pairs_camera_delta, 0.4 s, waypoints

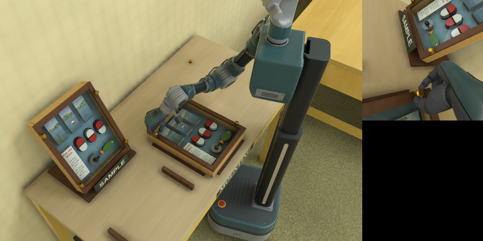R -114 55 1565, 0 63 78, -97 20 -16, 6, tips 16 31 124, 16 59 126, 7 45 63, -10 43 56, -22 42 51. Base. Camera 1326, 0 -63 -77

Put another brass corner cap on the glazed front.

position x=+0 y=+0 z=+0 rotation rx=+0.1 ry=+0.1 rz=+0.0 grip=+7 thumb thumb_x=+0 thumb_y=-5 thumb_z=+0 index index_x=-1 index_y=+5 index_z=+0 middle middle_x=+0 middle_y=+0 middle_z=+0 ring ring_x=+0 ring_y=+0 ring_z=+0 little little_x=+0 little_y=+0 little_z=+1 | base forward=+0 left=+0 turn_left=+0.0
